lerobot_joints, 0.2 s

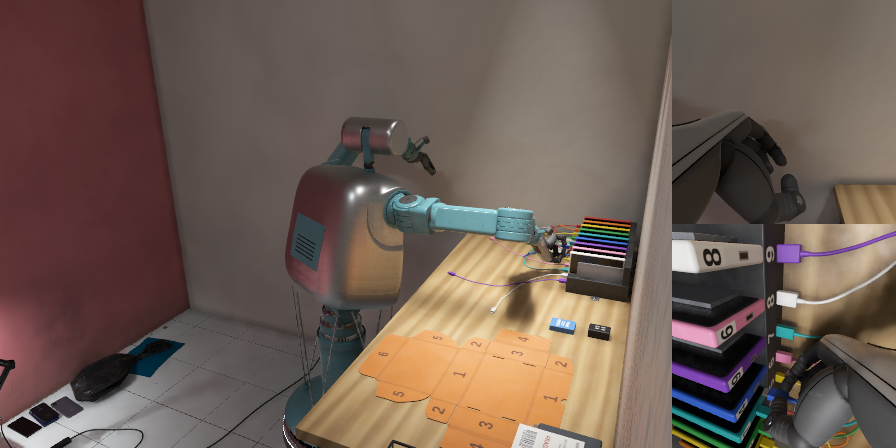R joints 118 70 -121 114 -152 49 85, 646 -399 84, 99 -16 0, 0 0 -100, 2, tips 19 34 107, 19 57 108, 6 45 63. L joints 128 39 -85 130 -116 102 -32, 536 126 249, 47 -39 -79, -64 -76 0, 6, tips 18 -32 107, 18 -62 108, 6 -43 74. Torso joints 155. Base. Camera -859 -1448 804, 48 81 -34, 85 -52 -5
{"right_j1.pos": 118.4, "right_j2.pos": 69.5, "right_j3.pos": -121.1, "right_j4.pos": 114.0, "right_j5.pos": -151.9, "right_j6.pos": 49.4, "right_j7.pos": 84.5, "right_grip.pos": 2, "right_thumb_x.pos": 18.7, "right_thumb_y.pos": 33.9, "right_thumb_z.pos": 106.5, "right_index_x.pos": 18.8, "right_index_y.pos": 57.4, "right_index_z.pos": 108.0, "right_middle_x.pos": 6.4, "right_middle_y.pos": 44.6, "right_middle_z.pos": 63.3, "left_j1.pos": 127.7, "left_j2.pos": 39.1, "left_j3.pos": -85.0, "left_j4.pos": 130.2, "left_j5.pos": -116.2, "left_j6.pos": 102.2, "left_j7.pos": -31.9, "left_grip.pos": 6, "left_thumb_x.pos": 18.0, "left_thumb_y.pos": -32.0, "left_thumb_z.pos": 106.5, "left_index_x.pos": 18.1, "left_index_y.pos": -62.1, "left_index_z.pos": 108.3, "left_middle_x.pos": 6.3, "left_middle_y.pos": -43.5, "left_middle_z.pos": 74.0, "t1.pos": 154.8, "forward.pos": 0.0, "left.pos": 0.0, "turn_left.pos": 0.0}

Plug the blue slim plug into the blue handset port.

{"right_j1.pos": 118.4, "right_j2.pos": 69.5, "right_j3.pos": -121.1, "right_j4.pos": 114.1, "right_j5.pos": -151.8, "right_j6.pos": 49.5, "right_j7.pos": 84.5, "right_grip.pos": 0, "right_thumb_x.pos": 18.2, "right_thumb_y.pos": 36.0, "right_thumb_z.pos": 105.5, "right_index_x.pos": 19.4, "right_index_y.pos": 53.8, "right_index_z.pos": 106.0, "right_middle_x.pos": 6.4, "right_middle_y.pos": 44.2, "right_middle_z.pos": 65.3, "left_j1.pos": 127.7, "left_j2.pos": 39.1, "left_j3.pos": -85.0, "left_j4.pos": 130.2, "left_j5.pos": -116.2, "left_j6.pos": 102.2, "left_j7.pos": -31.9, "left_grip.pos": 6, "left_thumb_x.pos": 17.9, "left_thumb_y.pos": -32.3, "left_thumb_z.pos": 106.4, "left_index_x.pos": 18.1, "left_index_y.pos": -61.8, "left_index_z.pos": 108.1, "left_middle_x.pos": 6.2, "left_middle_y.pos": -43.7, "left_middle_z.pos": 74.7, "t1.pos": 154.8, "forward.pos": -0.1, "left.pos": -0.1, "turn_left.pos": 0.0}
